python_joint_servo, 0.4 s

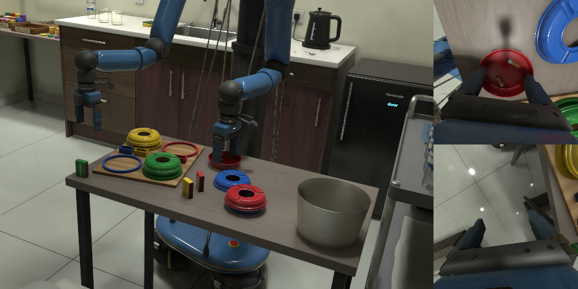R joints 0 17 79 0 -96 0, 539 -214 67, 0 0 -100, 0 100 0, 94. L joints 7 -18 110 0 -93 -93, 323 245 32, 0 0 -100, 100 7 0, 83. Torso joints 729. Base. Camera 1424 1099 653, -72 -58 -38, -65 76 7
right.servo_j([-0.003, 0.291, 1.378, 0.000, -1.669, 0.003])
right.gripper.move(0.094)
left.servo_j([0.124, -0.307, 1.928, 0.002, -1.623, -1.622])
left.gripper.move(0.083)
torso.move(0.729)
base.move(0.000, 0.000, 0.000)

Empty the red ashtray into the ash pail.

left.servo_j([0.125, -0.309, 1.964, 0.002, -1.656, -1.623])
left.gripper.move(0.091)
